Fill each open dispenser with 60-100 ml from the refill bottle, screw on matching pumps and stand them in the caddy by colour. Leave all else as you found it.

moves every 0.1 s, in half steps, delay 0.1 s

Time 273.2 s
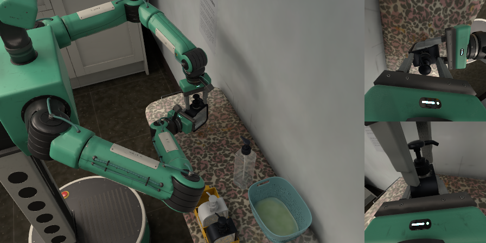C545 R497756516570521569570500429050e479711395 L492745515500600501407501463062e434675586

hold
hold
hold
hold
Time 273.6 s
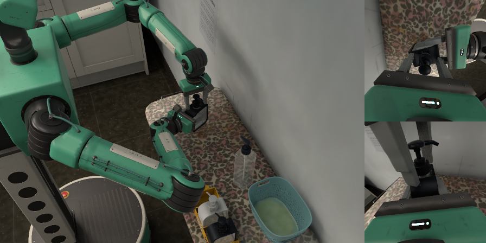C545 R497756516570521569570500429050e479711395 L492745515500600501407501463062e434675586

hold
hold
L500496500500500500488
L499496498500500500460
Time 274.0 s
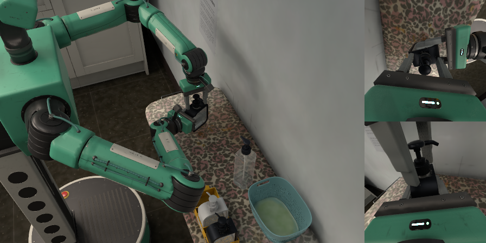C545 R497756516570521569570500429050e479711395 L492745515500600501407501463062e434675586

L497496500499500498460
L497498500499500498460
L498498501500500500500
L498498501500508500500
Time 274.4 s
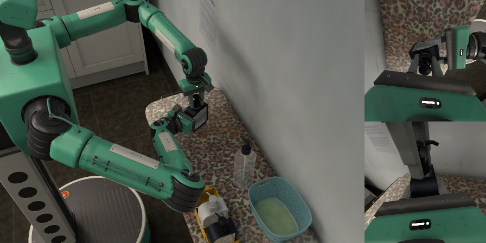C545 R497756516570521568570500429050e479711395 L492744515501600500407501463031e434675586

L498498501500550500500
L498498501500594500500
L498498501500618500500
L498498501500622497500
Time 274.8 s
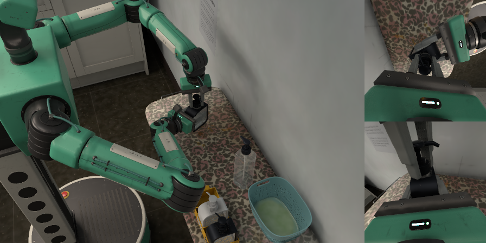C545 R497756516570521568570500429050e479711395 L492744515500600500400500496031e434675586

L498498501500622497500e500500500
L498498501502624499500
L498498501502624499500
L500500500500624497500
